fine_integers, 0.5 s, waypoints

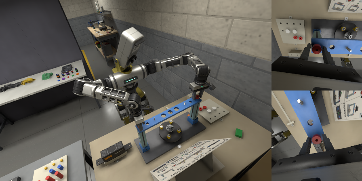R 453 -106 1048, -1 0 -100, 99 -13 -1, 39. L 449 345 1049, 0 0 -100, -18 -98 0, 39. Base. Camera 907 -229 1685, -75 24 -61, 41 90 -16
45264,-10593,104846,-23534,-20682,66,3927,44865,34473,104867,31273,-2822,-27,3922,0,0,0

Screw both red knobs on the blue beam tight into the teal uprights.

45253,-10565,104864,-9979,-29736,107,3927,44873,34437,104923,28653,13006,3,3922,-15,-6,1
